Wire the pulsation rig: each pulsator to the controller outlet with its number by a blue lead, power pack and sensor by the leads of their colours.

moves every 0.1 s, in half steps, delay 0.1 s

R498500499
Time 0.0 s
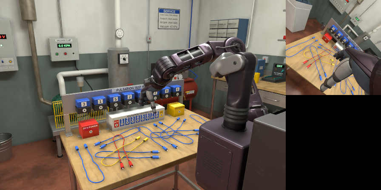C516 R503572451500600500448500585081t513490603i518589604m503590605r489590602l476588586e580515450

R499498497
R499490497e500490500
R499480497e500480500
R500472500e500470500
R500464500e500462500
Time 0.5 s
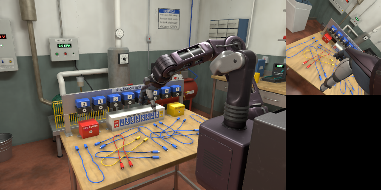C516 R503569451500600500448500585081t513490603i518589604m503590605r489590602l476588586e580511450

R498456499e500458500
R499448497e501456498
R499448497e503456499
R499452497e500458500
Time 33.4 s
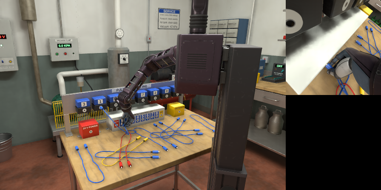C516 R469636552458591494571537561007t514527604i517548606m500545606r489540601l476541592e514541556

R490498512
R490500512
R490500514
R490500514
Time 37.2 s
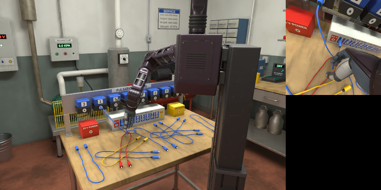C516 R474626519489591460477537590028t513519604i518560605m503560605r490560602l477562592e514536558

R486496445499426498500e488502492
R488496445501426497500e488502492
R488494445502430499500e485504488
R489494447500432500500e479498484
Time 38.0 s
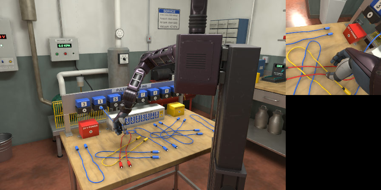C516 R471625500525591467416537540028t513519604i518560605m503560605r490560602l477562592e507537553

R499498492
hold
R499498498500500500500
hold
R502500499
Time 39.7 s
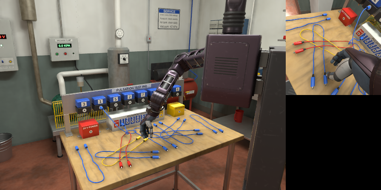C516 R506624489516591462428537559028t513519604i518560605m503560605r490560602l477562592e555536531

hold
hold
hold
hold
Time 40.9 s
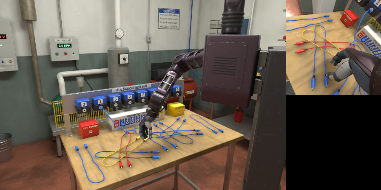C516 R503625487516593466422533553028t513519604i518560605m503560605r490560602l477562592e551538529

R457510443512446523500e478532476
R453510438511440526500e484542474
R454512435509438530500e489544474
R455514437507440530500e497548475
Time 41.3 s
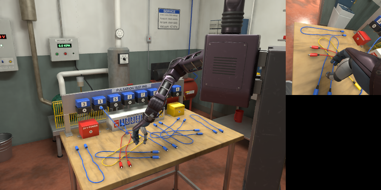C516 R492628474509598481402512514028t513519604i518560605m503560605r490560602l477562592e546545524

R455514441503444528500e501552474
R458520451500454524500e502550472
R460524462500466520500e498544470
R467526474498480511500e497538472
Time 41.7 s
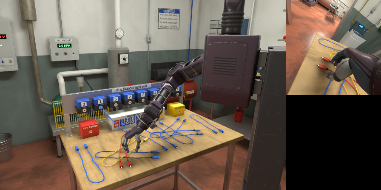C516 R484632464499599484402496482028t513519604i518560605m503560605r490560602l477562592e546555518

R476524483499490506500e498532477
R485516493e501522484
R492508496e506514491
Re505508497
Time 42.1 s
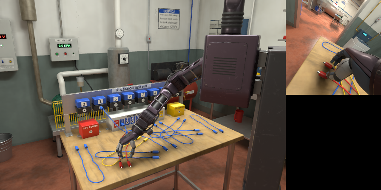C516 R479636462496598483403492475028t513519604i518560605m503560605r490560602l477562592e546560514

hold
hold
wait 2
R497504490501500502500
R490508480504502502500
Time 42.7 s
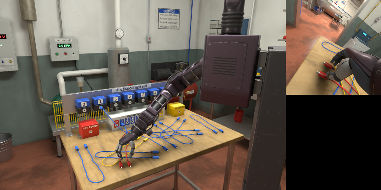C516 R479636462496598483403492475028t513519604i518560605m503560605r490560602l477562592e546561513

R481512467508504501500e494532465
R477516457511506502500
R483526466508504501500
R489530481506502501500e503532463
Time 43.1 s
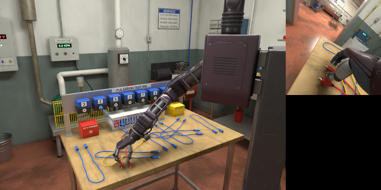C516 R475639455495599489403492478028t513519604i518560605m503560605r490560602l477562592e544567505

R494528499
R497520512
R495510521
R493504525
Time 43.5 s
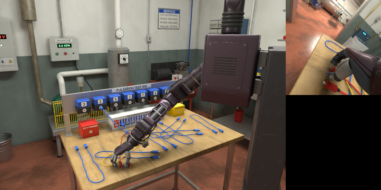C516 R474644456494599490403492478028t513519604i518560605m503560605r490560602l477562592e545570503

R496504522
R498506514
R499506508
Rt496498500
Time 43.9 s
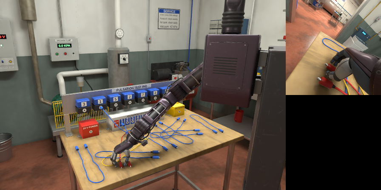C516 R473644459494599490403492478027t515520604i518560605m503560605r490560602l477562592e544569504

Rt496498501
Rt495498501
Rt497502500i500496500m500496500r500495500l500495500
R501506502t498504500
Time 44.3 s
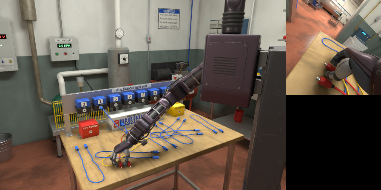C516 R473644459494599490403492478026t514520605i518559605m503559605r490559602l477561592e544569504

R501504502t499504500i500495500m500495500r500495500l500495500
Rt499504500i500495500m500495500r500495500l500495500
Rt499504500i500495500m500495500r500495500l500495500
Rt499505500i500495500m500495500r500495500l500495500
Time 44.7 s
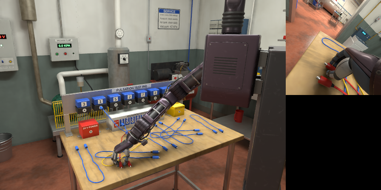C516 R473644460495599490403492478017t514523605i518552605m503553605r490552602l477554592e544569504

Rt499505500i500495500m500495500r500495500l500495500
Rt499506500i500495500m500495500r500495500l500495500
Rt499501500i500498500m500495500r500495500l500495500
Rt500508498i500497499m500499499
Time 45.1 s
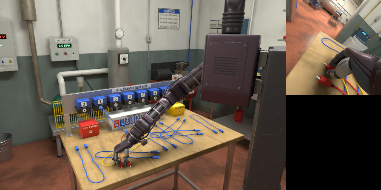C516 R473644460494599490403492478011t513525605i518549606m503549606r490546602l476548592e544568504

Rt501515495i499494497m500498498
Rt501521492i499491496m501497497
Rt501519493
Rt501519493i500489496m500495498r500497499l500499500
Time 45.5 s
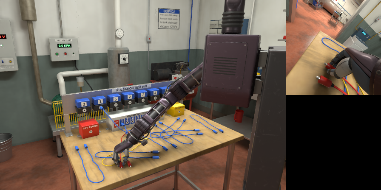C516 R473645460494599490403492478009t514528604i517550605m504549605r490545603l477546592e544569504

hold
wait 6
R500498497
R500492497
R499480498
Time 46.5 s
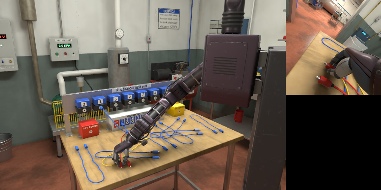C516 R473644460494599490403492478009t514528604i519549605m503549605r489544602l476545592e544568504

R502470499
R502474499
R499484498
R499494498
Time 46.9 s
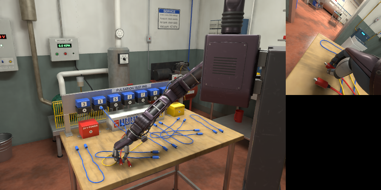C516 R473639460494599490403492478009t514528604i519549605m503549605r489544602l476545592e544566507

R500496497
hold
hold
R502498499500502500500
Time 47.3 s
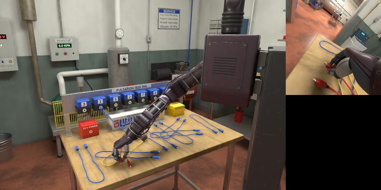C516 R473639460494599490403492478009t514528604i519549605m503549605r489544602l476545592e544566507

R507494503500508497500
R517486507502518489500
R527476513500530480500
R535464522499542471500
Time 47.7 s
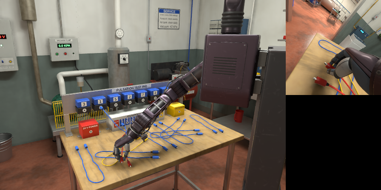C516 R476637461499600491401498487009t514528604i519549605m503549605r489544602l476545592e546565509

R544458527497552465500
R546454531494556465500
R546454531490556465500
R541462527489548471500e504472527
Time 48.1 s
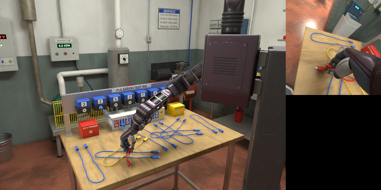C516 R485628467518597484405521524009t514528604i519549605m503549605r489544602l476545592e548562514

R532470521491538477500e494464526
R519480513494524485500e492468520
R511490505496514491500e494478512
Re496488505
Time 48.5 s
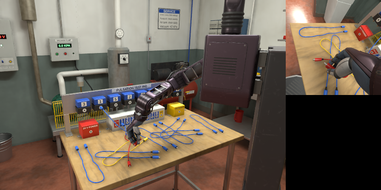C516 R491622471526593473418536544009t514528604i519549605m503549605r489544602l476545592e548556519

hold
hold
hold
B507504494
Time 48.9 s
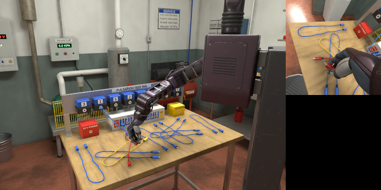C516 R492622471527592472419537545009t514528604i519549605m503549605r489544602l476545592e547555519

B518510484
B531517473
B541523464
B549527457
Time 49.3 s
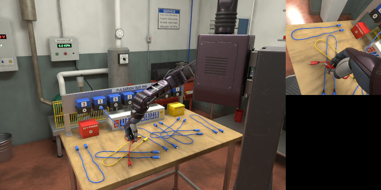C516 R483622478525592470422537550009t514528604i519549605m503549605r489544602l476545592e541556521

B553529454
B554529453
B550527456
B543524462
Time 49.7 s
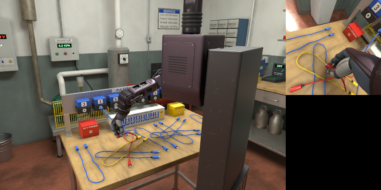C516 R466622492521592467430538561009t514528604i519549605m503549605r489544602l476545592e530555527

B533518471
B522512481
B509505492
hold
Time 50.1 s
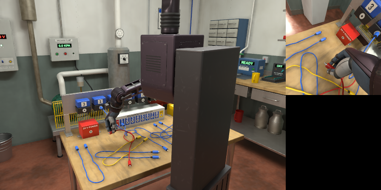C516 R458622500519592466434538565009t514528604i519549605m503549605r489544602l476545592e525555531

hold
hold
hold
hold
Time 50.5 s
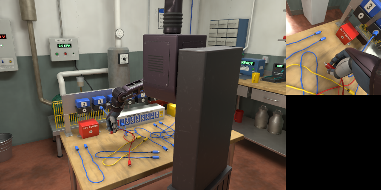C516 R460622499518592466434537565009t514528604i519549605m503549605r489544602l476545592e525556530

hold
hold
hold
R501498498500504500500
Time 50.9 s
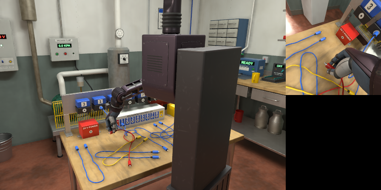C516 R459622500518592466434537565009t514528604i519549605m503549605r489544602l476545592e525555531

R502496501502510501500e498490506
R508492506503522503500e498478512
R513488513503536503500e499472514
R519482518505552504500e497466516
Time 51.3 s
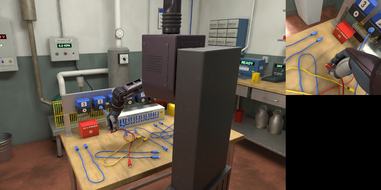C516 R460621501512593464444536575009t514528604i519549605m503549605r489544602l476545592e525552533

R524480522506564505500e493460518
R524478525509570505500e487456516
R524476525510572503500e480458509
R522476523509574502500e464442507
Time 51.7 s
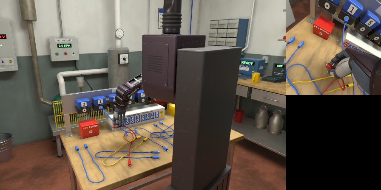C516 R465616507491595469485529594009t514528604i519549605m503549605r489544602l476545592e523543536

R524476522510576500500e448422504
R524474525511574499500e440418495
R524474525510574498500e449430490
R522474523509576495500e455438486
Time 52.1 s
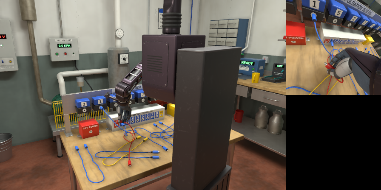C516 R470611513478596485536523590009t514528604i519549605m503549605r489544602l476545592e513528535

R522476523509574495500e461450484
R518486522509568495500e465458482
R515498520507562495500e467466481
R508526519504550495500e471498482
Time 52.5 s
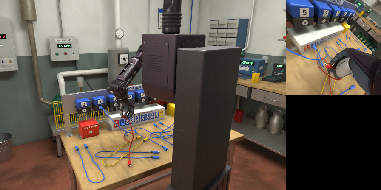C516 R474609520478597504580516559009t514528604i519549605m503549605r489544603l476545592e505519532

R502554520504534495500e483538486
R498582519503518497500e489568486
R493598518501508498500e498586483
R488592521e496580479
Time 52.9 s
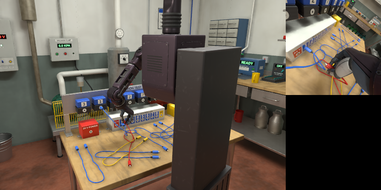C516 R474624524481598507586513548009t514528604i519549605m503549605r489544602l476545592e502531528

R485572524
R484546523
R486524520
R491508514
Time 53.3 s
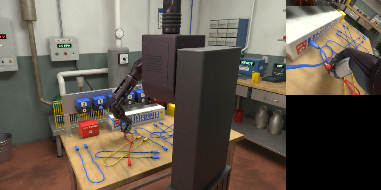C516 R470636529481598507586513548009t514528604i519549605m503549605r489544602l476545592e501541524

R497502507
R497500503
R498498499
hold
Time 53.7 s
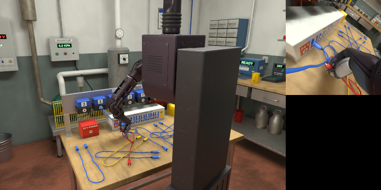C516 R470636530481598507586513549009t514528604i519549605m503549605r489544602l476545592e501541524

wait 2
R497500503
R493500512500498500500
R485498524499496502500
R478498536499494502500e504510498
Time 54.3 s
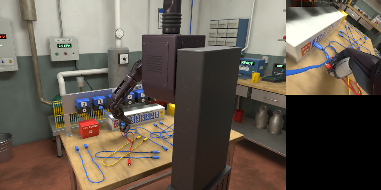C516 R469636532481598507586514549009t514528604i518549605m503549605r489544602l476545592e501542524

R476500545500492500500e505518497
R477500544500492500500e501518493
R480500538500494500500e495514491
R483498530500496500500
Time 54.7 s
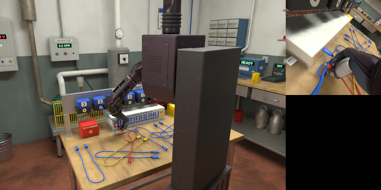C516 R464636541480598505583514554009t514528604i518549605m503549605r489544602l476545592e501545523

R488498521
R491498514
R494500508
R495498503
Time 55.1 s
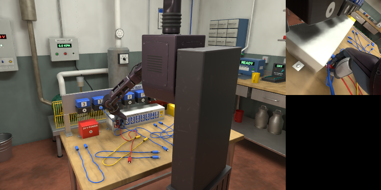C516 R462636546480598504583514554009t514528604i518549605m503549605r489544602l476545592e500546521

R496498502
hold
hold
R497498503t502528487i498484493m501492496r501496498l500499500
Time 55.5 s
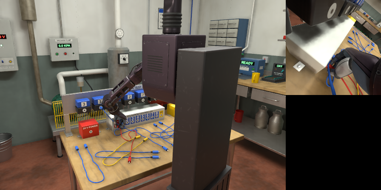C516 R461636546480598504583514554009t514528604i518549605m503549605r489544602l476545592e500547521

Rt504537479i498479490m501489495r501495498
R496498505i499478490
R495498506
R492498509t505537479
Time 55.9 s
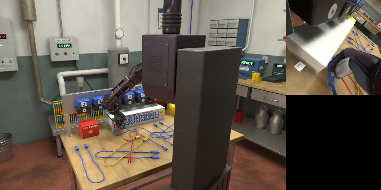C516 R461636546480598504582514555007t514529604i517549605m502548605r490543602l476544592e500547520

R491500511i500477489m502489495r501495498l501499500
R490500512
R487498516
R486498514
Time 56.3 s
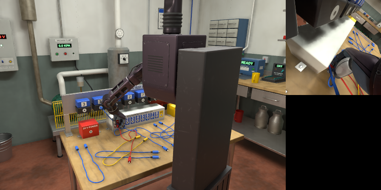C516 R460636547480598504583514554007t514529604i517550606m504548605r490543602l477543592e499548519

R486498514
R487498516
R487498516
R489500517
